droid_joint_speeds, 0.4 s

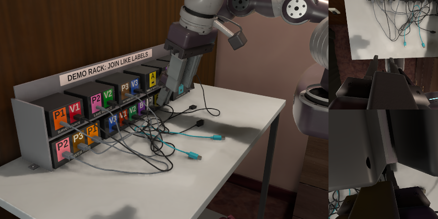R joints -3 77 -3 65 3 18 2, 667 -154 47, 39 3 -92, -2 -100 -5, 19. L joints 28 -4 15 129 25 29 -61, 347 293 295, 29 -7 -95, -21 -98 1, 30. Torso joints 848. Base. Camera 42 852 490, 48 -79 -38, -85 -52 1

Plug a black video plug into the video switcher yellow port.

[0.00, 0.03, -0.01, -0.06, 0.00, 0.02, 0.00, 1.00, 0.00, 0.00, 0.00, 0.00, 0.00, 0.00, 0.00, 0.68, 0.000, -0.001, 0.000, -0.001]
